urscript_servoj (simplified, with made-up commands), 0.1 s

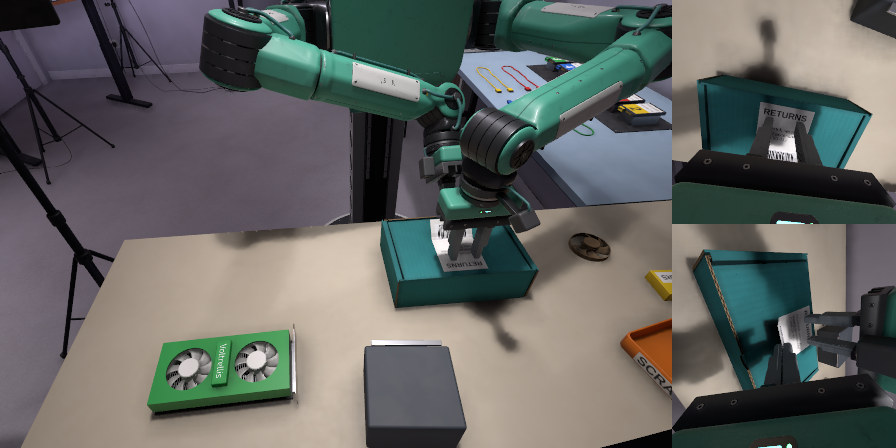R joints 102 13 -110 116 48 -82 22, 567 23 105, 70 1 -71, 71 0 70, 0. L joints 98 16 -102 81 -81 82 64, 647 25 98, 0 0 -100, 2 -100 0, 30. Torso joints 598. Base. Camera 1067 -213 556, -74 4 -67, 7 100 -3
right: servoj([1.7811, 0.2333, -1.9223, 2.0275, 0.8448, -1.4248, 0.3820])
right: rq_move(255)
left: servoj([1.7120, 0.2814, -1.7783, 1.4052, -1.4153, 1.4282, 1.1220])
left: rq_move(186)
set_torso([0.598])
set_base([0.000, 0.000, 0.0000])

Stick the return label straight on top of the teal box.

right: servoj([1.7761, 0.2350, -1.9261, 2.0293, 0.8387, -1.4235, 0.3852])
right: rq_move(213)
left: servoj([1.6933, 0.2824, -1.7872, 1.4112, -1.4300, 1.4086, 1.1285])
set_base([0.000, 0.000, -0.0001])
